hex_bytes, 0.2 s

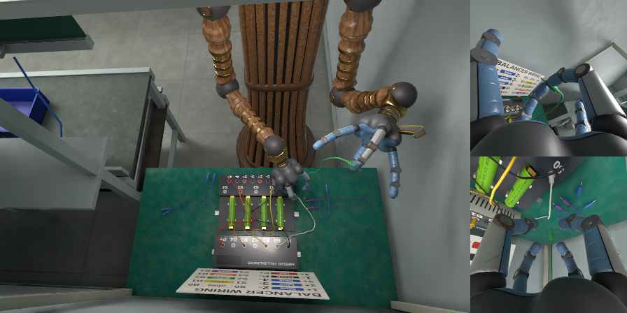R 141 1271 374, 33 87 -37, 94 -35 3, 60, tips 0 -40 179, 40 0 179, 0 40 179, -39 0 178. L 250 774 282, -60 1 -80, 6 -100 -6, 4, tips 0 12 162, 116 0 177, 1 -12 162, -116 0 177. Base. Camera 1466, -9 92 39, 99 10 0

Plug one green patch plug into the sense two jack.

800800800800800800B0C8008008008008008008008008008008008007FE8667FB800800800FFF800800800800800800800800800800800800800800800
